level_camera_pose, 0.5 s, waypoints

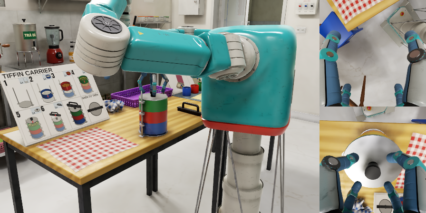R -26 285 1181, 1 100 1, -99 1 -12, 66, tips 0 -40 123, 39 0 123, 0 39 123, -39 0 123. L -111 145 839, 0 100 1, 40 -1 92, 126, tips 0 73 123, 73 0 123, 0 -73 123, -73 0 123. Base. Camera 469, 0 29 96, 100 0 0
R493571545501600501401501488066t500500500i500500500m500500500r500500500 L472536460500600501540499592126t500500500i500500500m500500500r500500500 B500500500

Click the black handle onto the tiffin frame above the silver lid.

R494556545501600501401501487066t500501500
